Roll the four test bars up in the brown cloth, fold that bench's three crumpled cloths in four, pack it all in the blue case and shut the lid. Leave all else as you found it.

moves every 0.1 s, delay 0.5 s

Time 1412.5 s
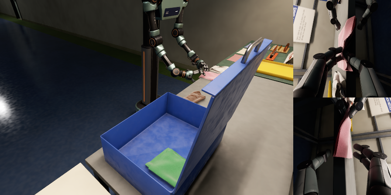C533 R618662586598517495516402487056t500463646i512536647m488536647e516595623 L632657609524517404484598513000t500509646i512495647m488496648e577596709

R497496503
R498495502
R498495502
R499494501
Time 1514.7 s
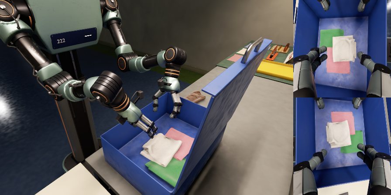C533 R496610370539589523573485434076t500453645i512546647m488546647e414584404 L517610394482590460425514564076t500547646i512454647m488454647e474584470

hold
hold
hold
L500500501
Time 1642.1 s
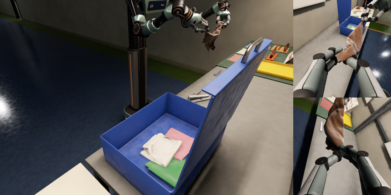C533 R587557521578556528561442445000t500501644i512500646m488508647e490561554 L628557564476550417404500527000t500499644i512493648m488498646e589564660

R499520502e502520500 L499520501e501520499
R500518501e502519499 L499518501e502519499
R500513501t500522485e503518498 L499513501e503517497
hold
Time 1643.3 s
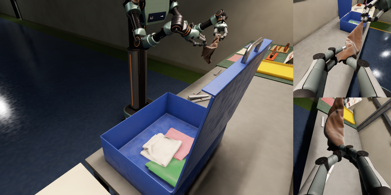C533 R587575521578556528561442445000t500501644i512500646m488507647e491580554 L628575564476550417404500527000t500499643i512493648m488498646e590583660

R495499497 L499490502499505491500
R495499496 L499489502498506490500
R495500496 L498489501498506490500
R496499496 L499489501498506490500
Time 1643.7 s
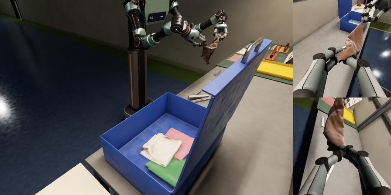C533 R587575521578556528561442445000t500501644i512500646m488507647e491580554 L628575564476550417404501528000t500499643i512493648m488498646e590583660

R495499496 L499489501498506491500
R495499496 L499489502498505490500
R495499496 L499489502499505490500
R495499496 L499489502499506490500t500475482
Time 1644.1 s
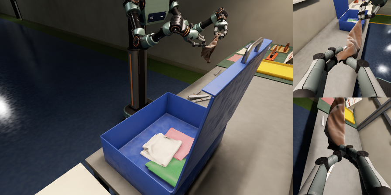C533 R585575519578556528561442445000t500501644i512500646m488507647e489579552 L628571564477552418408515535000t500498643i512493648m488498646e591581659

R495499496 L499489502498506490500
R496499496 L499490502498506490500
R496499496 L499489502498506491500
R495499496 L499488502498506490500
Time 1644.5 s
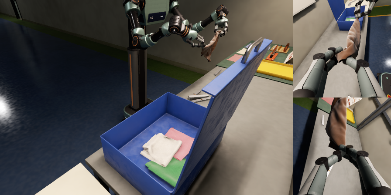C533 R583575516578556528561442445000t500501644i512500646m488507647e488578551 L628567564478553418414529542000t500498643i512493648m488498646e591580657

R495499497 L499489502499505490500
R495499497 L499490502499505490500
R495499496 L499489501498506490500
R495499496 L499489502498506491500
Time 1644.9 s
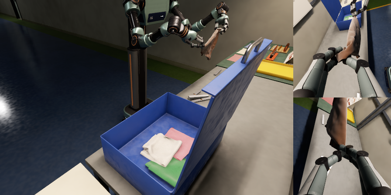C533 R581575514578556528561442445000t500501644i512500646m488507647e486578550 L628563565478554419423541548000t500498643i512493648m488499646e593578655

R497499497 L499492502499504493500
L499496502499502496500
R499499501
hold
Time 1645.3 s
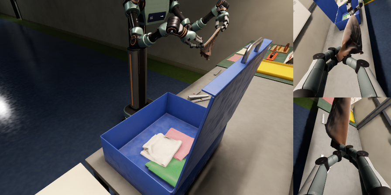C533 R580575512578556528561442445000t500501644i512500646m488507647e485577549 L628559565480555419434553553000t500498643i512493648m488499645e593576654

hold
hold
hold
R500499502
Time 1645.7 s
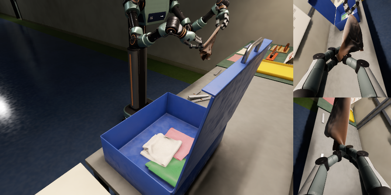C533 R579576511578556528561442445000t500501644i512500646m488507647e484576548 L627557565480556419439558555000t500498643i512493648m488499645e594575653

hold
hold
hold
hold
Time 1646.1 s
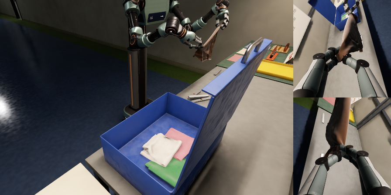C533 R579576511578556528561442445000t500501644i512500646m488507647e484576548 L628557565480556419439558555000t500498643i512493648m488499645e594575653

hold
hold
hold
hold
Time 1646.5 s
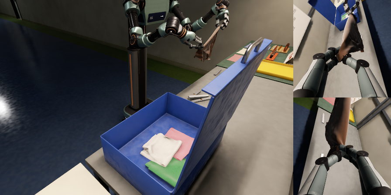C533 R579576511578556528561442445000t500501644i512500646m488507647e484576548 L628557565480556419439558555000t500498643i512493648m488499645e594575653

hold
hold
hold
hold
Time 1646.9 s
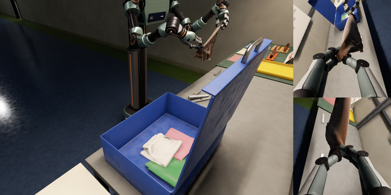C533 R579576511578556528561442445000t500501644i512500646m488507647e484576548 L628557565480556419439558555000t500498643i512493648m488499645e594575653

hold
R504504508503500500500 L497496500
R509510515506501499500 L495494498
R512514518508502499500 L494493498
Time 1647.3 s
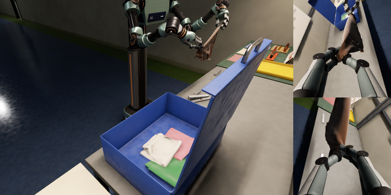C533 R579576511578556528561442445000t500501644i512500646m488507647e484576548 L628557565480556419439558555000t500498643i512493648m488499645e594575653

R511514517508503499500 L494493498
R511514517508503499500 L493492498
R511513517507503498500 L493493498
R511513517507502498500 L494493498
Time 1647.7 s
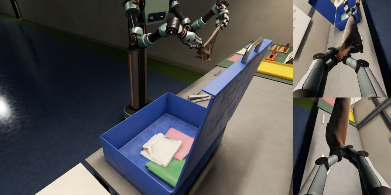C533 R581578514579554530560445443000t500501644i512500646m488508647e485578550 L627556564480556419439558555000t500498643i512493648m488499645e593575652

R512514518508502499500 L494493497
R512513517507502499500 L494493497
R512514518507503499500 L494493498
R511513517508503499500 L494493498
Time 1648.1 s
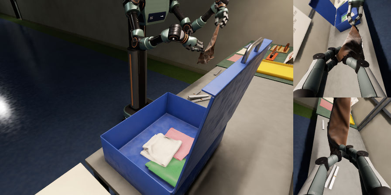C533 R586584520581549533557450434000t500501644i512500646m488508647e487583555 L624553563480556419439558555000t500498643i512493648m488499645e592574650

R511513517508502499500 L493493498
R511514517507502499500 L493493498
R511514517507503499500 L493493497
R511513518508503499500 L494493497
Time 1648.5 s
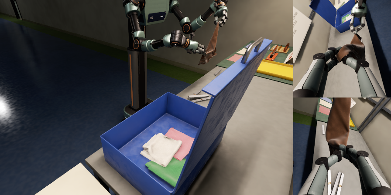C533 R591590527583544535554457427000t500501644i512500646m488508647e489587561 L622551561480556419439558555000t500498643i512493648m488499645e590573647

R510512516507502499500 L494493498
R507507511504501499500
hold
L499499501
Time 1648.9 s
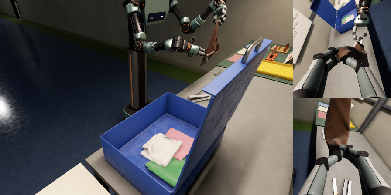C533 R596596534584539537550465421000t500501644i512500646m488508647e491590568 L619548559480556419439558555000t500498643i512493648m488499645e589571645

hold
hold
R499499501
hold
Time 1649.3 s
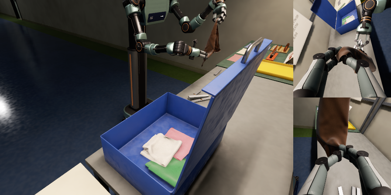C533 R599600538586536537548470418000t500501644i512500646m488508647e493592571 L618547559480556419439558555000t500498643i512493648m488499645e588571644

Rt500520486i500483490m500482490
R499499501t500507494i500496496m500493495
Rt500485500i500515500m500509499
Rt500479502i500522501m500518501
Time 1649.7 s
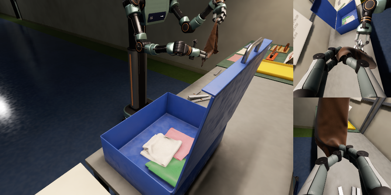C533 R599599538586536538548470418000t500502644i512500646m488507647e492592571 L618547558480556419439558555000t500498643i512493648m488499645e588571643

Rt500471502i500519501m500520501
Rt500479502i500517502m500514501
Rt500490500m500505500
Ri500505500
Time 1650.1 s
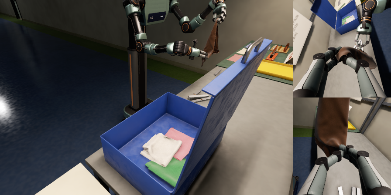C533 R599599538586536537548470418000t500500643i512502645m488508645e492592571 L618547559480556419439558555000t500498643i512493648m488499645e588571643

hold
R499499501
hold
R499499500
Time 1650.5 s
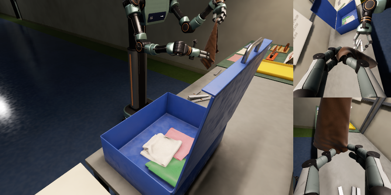C533 R599600538586536538549470418035t500473645i512524647m488526647e492592571 L618547559480556419439558555000t500498643i512493648m488499645e588571643

hold
hold
R498498501501500500500
R496498499502501500500
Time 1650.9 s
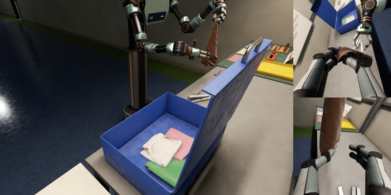C533 R599600538586536538549470418036t500473645i512525646m488526647e492592571 L618547559480556419439558555000t500498643i512493648m488499645e588571644

R494497498503501499500
R492496497504501499500
R491495496504501499500
R490495496504502499500
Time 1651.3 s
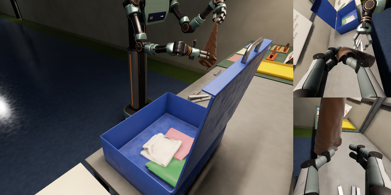C533 R599599538586535538549470418036t500473645i512525646m488526647e492592571 L618547559480556419439558555000t500498643i512493648m488499645e588571644

R489496497505502499500
R487499499506502499500
R485501502507502499500
R482504504509503499500
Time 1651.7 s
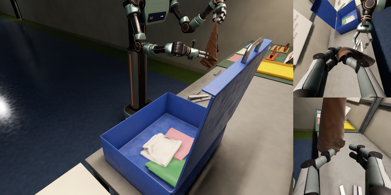C533 R596598536586533538547474416036t500473645i512525646m488526647e489592569 L618547559480556419439558555000t500498643i512493648m488499645e588571644

R480506505510503499500
R479506506510503498500
R479506506509503498500
R479506506509503498500
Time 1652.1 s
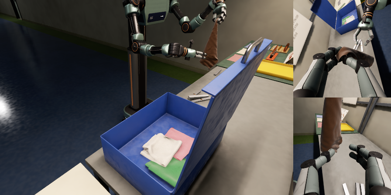C533 R591598535588528538544481412036t500473645i512525646m488526647e483593569 L618547558480556419439558555000t500498643i512493648m488499645e588571643

R482506505509503499500
R489503503
hold
hold
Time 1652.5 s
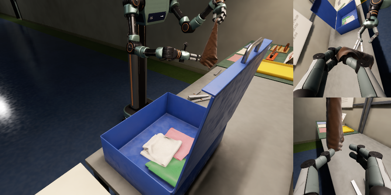C533 R583601537590521537540493408036t500473645i512525646m488526647e473595571 L618547558480556419439558555000t500498643i512493648m488499645e588571644

hold
hold
hold
hold
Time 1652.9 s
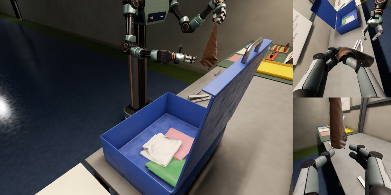C533 R578602538591518536537500407036t500473645i512525646m488526647e467596572 L618547558480556419439558555000t500498643i512493648m488499645e588571643

hold
hold
hold
L500498502499504494500
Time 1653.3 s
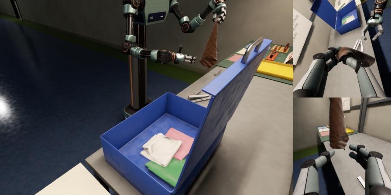C533 R578602538591518537537500407036t500473645i512525646m488526647e467596572 L618547558480556419439558555000t500498643i512493648m488499645e588571643

L499498502497508488500
L499498502496510485500
L499498501496511485500
L500497501496511485500
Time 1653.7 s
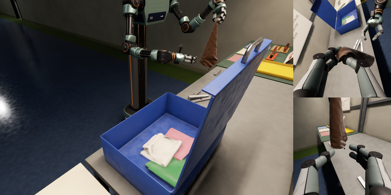C533 R578602538591518537537500407036t500473645i512525646m488526647e467596572 L618547558480556419439558555000t500498643i512493648m488499645e588571643

L500497502496511485500
L500498502496510485500
L499498502496510485500
L499497501496510485500
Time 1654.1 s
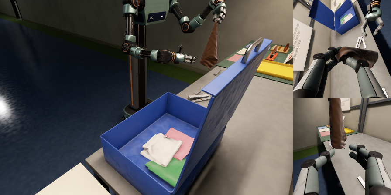C533 R578602538591518537537500407036t500473645i512525646m488526647e467596572 L618546558480556419459570559000t500498643i512493648m488499645e588570643

L499497501497511485500m500520488
L500497501497511485500i500527484
L500498502496510485500
L500498502496510485500
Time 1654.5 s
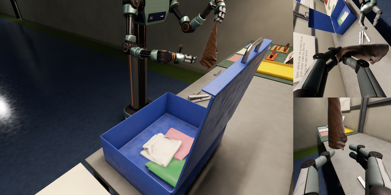C533 R578602538591518537537500407036t500473645i512525646m488526647e467596572 L618546559480556419485580559000t500498643i512493648m488500645e588570643

L499498502496510485500
L499497501496510485500
L499498501496510485500
L500498502496510485500
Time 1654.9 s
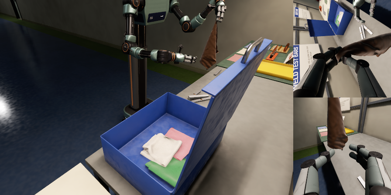C533 R578602538591518537537500407036t500473645i512525646m488526647e467596572 L618545558480556420511583555000t500498643i512493648m488500645e589569643

L500498502497511485500
L500498502497511485500
L499497501496510486500
L499497502496510485500
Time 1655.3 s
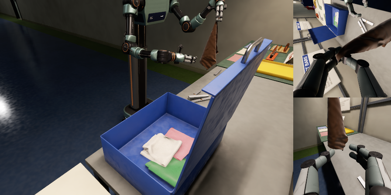C533 R578602538591518537537500407036t500473645i512525646m488526647e467596572 L618545558480556419537580547000t500498643i512493648m488500645e589569643

L499497502496510485500
L500498501496510485500
L500498501496510485500
L500498501496511485500
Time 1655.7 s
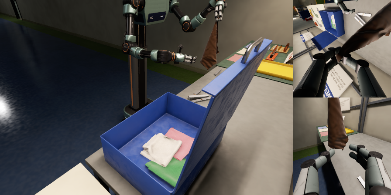C533 R578602538591518537537500407036t500473645i512525646m488526647e467596572 L618544558480556420560572535000t500497643i512493648m488500645e589569643

L499497502496510486500
L499497502496510485500
L499497502496510485500
L499498501497511485500
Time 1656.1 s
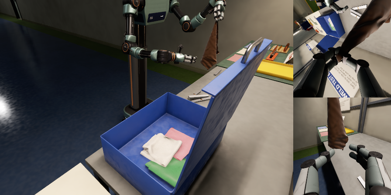C533 R578602538591518537537500407036t500473645i512525646m488526647e467596572 L618544559481556419579558521000t500497643i512493648m488500645e589569643

L500498501497511485500
L500497501496510485500
L499497502496510485500
L499498502496510485500
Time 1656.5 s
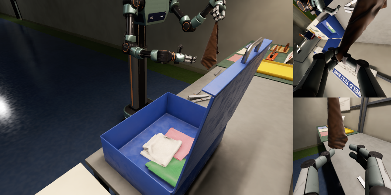C533 R578602538591518537537500407036t500473645i512525646m488526647e467596572 L618543559480556419591540506000t500497643i512493648m488500645e589568642

L499498501496510485500
L500498501496510485500
L499498501497510486500
L500498502498506491500
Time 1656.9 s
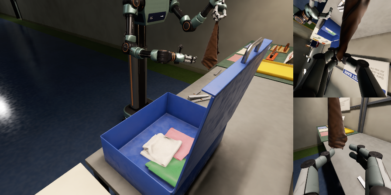C533 R578602538591518537537500407036t500473645i512525646m488526647e467596572 L618542559480556420598519490000t500497643i512493648m488501645e590568642

hold
hold
hold
hold
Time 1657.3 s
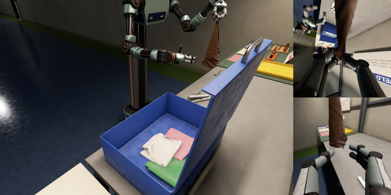C533 R578602538591518537537500407036t500473645i512525646m488526647e467596572 L618542558481556420597497475000t500497643i512493648m488501645e590568642

hold
hold
L505505503506500499500
L510512505512500498500
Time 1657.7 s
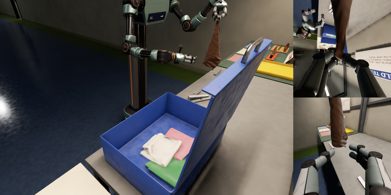C533 R578602538591518537537500407036t500473645i512525646m488526647e467596572 L618542559481556420596494473000t500497643i512493648m488501645e590568642

L513515506515500497500
L513516506515499496500
L513515505515499496500
L512515505515499497500
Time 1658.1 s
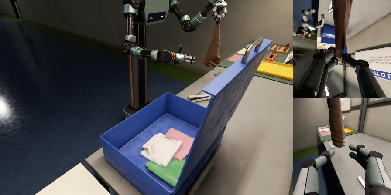C533 R578602538591518537537500407036t500473645i512525646m488526647e467596572 L619543559481559421596495473000t500497643i512493648m488501645e590567642

L511514505514498498500
L510513505512496500500
L507509504509492503500
L503505503506488506500
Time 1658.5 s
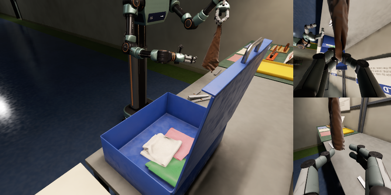C533 R578602538591518537537500407036t500473645i512525646m488526647e467596572 L625550561485575436596496473000t500497643i512493648m488501645e592561639

L500503502503485508500
L499502502502484509500i500527485
L500502502502484509500
L500501501502484509500
